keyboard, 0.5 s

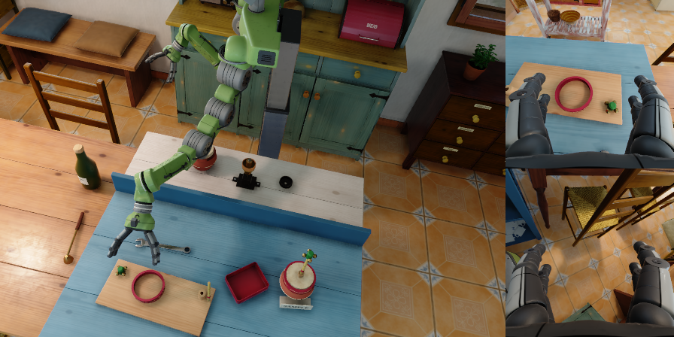R -365 1287 1638, -59 74 -31, -76 -38 54, 126, tips 18 -74 147, 18 74 147, -18 74 147, -18 -74 147. L -280 1214 565, -11 59 -80, -99 1 14, 126, tips 18 74 146, 18 -74 146, -18 -74 146, -18 74 146. Base. Camera 1363, 7 78 62, 100 -9 0

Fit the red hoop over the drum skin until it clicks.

L> d29 f53 s39
